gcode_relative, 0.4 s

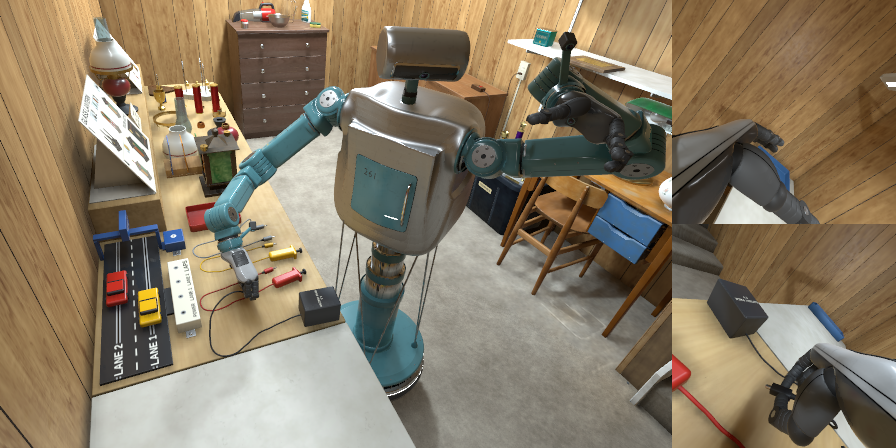R 538 -138 57, 7 7 -100, 32 94 9, 2, tips 17 34 106, 18 57 108, 6 46 62. L 410 422 658, 99 -14 -7, -13 -98 14, 96, tips 15 12 123, 21 -106 124, 4 -106 125. Base. Camera 1036 458 871, -67 -45 -59, -60 80 7

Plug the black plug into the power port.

T1 G91 G1 X60.9 Y-39.5 Z14.2 A-6.5 B-18.5 C5.4 S0.0
